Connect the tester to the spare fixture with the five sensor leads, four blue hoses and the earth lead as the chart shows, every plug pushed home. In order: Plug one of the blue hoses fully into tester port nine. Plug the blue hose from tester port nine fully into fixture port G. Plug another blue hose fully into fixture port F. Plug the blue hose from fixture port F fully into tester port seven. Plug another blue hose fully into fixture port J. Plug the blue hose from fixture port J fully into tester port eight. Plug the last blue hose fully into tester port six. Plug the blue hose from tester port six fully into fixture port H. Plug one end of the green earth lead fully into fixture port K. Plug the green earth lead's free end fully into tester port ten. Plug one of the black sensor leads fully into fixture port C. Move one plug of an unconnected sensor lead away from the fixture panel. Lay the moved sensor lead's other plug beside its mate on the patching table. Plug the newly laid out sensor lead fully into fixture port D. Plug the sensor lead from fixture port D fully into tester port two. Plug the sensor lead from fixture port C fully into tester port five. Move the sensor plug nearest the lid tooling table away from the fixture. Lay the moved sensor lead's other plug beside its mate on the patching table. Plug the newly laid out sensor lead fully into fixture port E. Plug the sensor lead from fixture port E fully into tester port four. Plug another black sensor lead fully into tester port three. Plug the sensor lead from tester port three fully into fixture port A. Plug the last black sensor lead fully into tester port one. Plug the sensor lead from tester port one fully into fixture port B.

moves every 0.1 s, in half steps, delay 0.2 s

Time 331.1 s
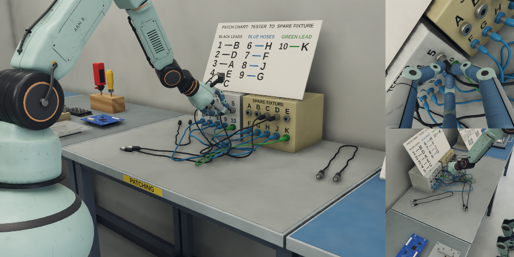C515 R523578583567560545471576442008t500484648i509505643m492505643e452471512

R500502500t500495499i514508505m485508505
R495504496i513507504m486507504
R490496492i503501501m496502501
R484488487i498498499m502499499
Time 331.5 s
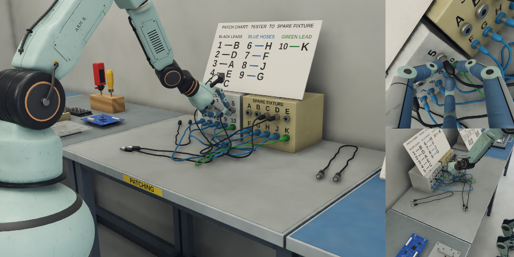C515 R523578583567559545471577442028t500479647i520512647m480511647e452470512

R472474474500502500500i496498499m504498499
R464462454498506499500
R484462421494518498500m502499500
R512472393489532496500i499499500
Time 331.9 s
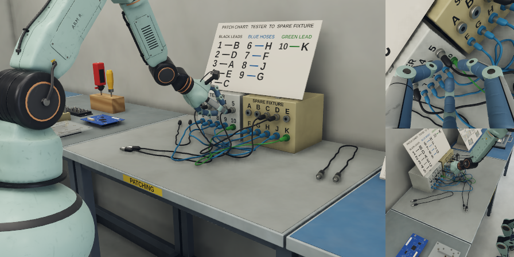C515 R518573578568559544471577443029t500478647i520511647m480511647e449467509

R538484382484546496500
R552492378482556497500
R557494381480564501500
R558494385480570507500
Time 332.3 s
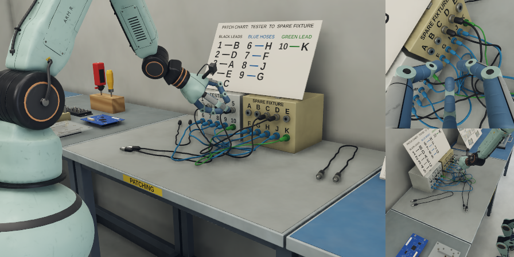C515 R522568554578559520458573446027t500478647i518511647m481511647e444460501

R560496390483574515500
R563502398491574522500
R577508414502574529500
R592512429511572532500
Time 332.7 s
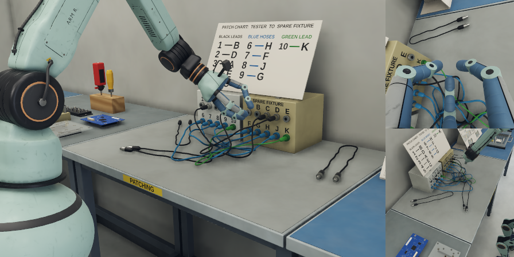C515 R535567528571565473430563467027t500478647i518510647m481511647e449462501

R606518436525566535500
R612522443538558534500
R619522441550548532500
R625524439558538527500
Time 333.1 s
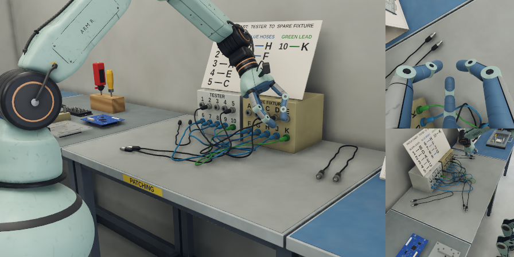C515 R555570512533583455411543516027t500478647i518510647m481511647e467473501

R618524441558524516500
R608526443553514508500
R587530454542508501500
R562536468529502498500
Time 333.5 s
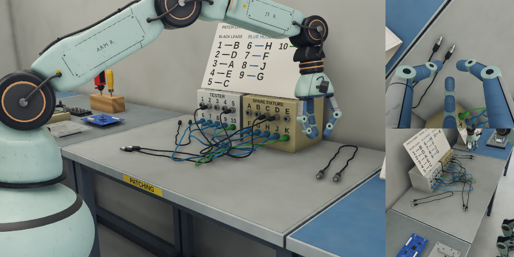C515 R580576500507599488414512550027t500478647i518510647m481511647e490494488

R536538484517500496500
R515538495508500497500
R504522500
hold
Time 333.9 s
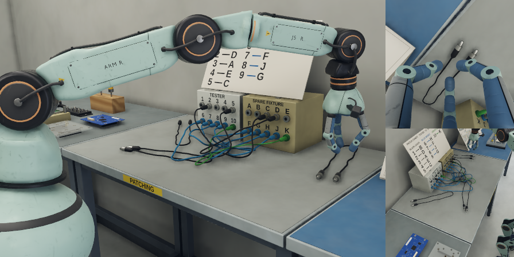C515 R591584495507600507415502553027t500478647i518510647m481511647e501513477

R500500500
hold
R500502500t500496500i504503500m496502500
R494512500
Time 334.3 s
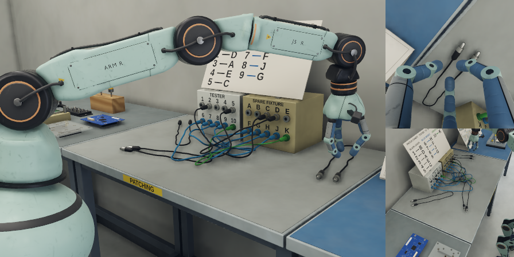C515 R591586495507599507415502553027t500478647i518510647m481511647e501514477

R487524501
R484534502
R484540502500498500500
R487544501
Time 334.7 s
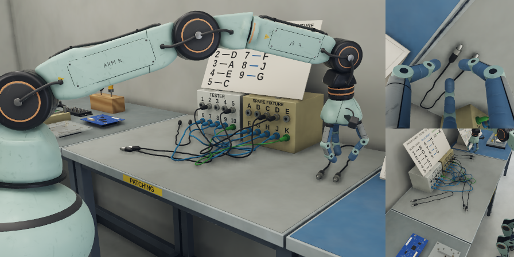C515 R589590495508599507415503553035t500474647i522513647m478513647e500511477

R492542499
R496536500
R497528501
R502514501
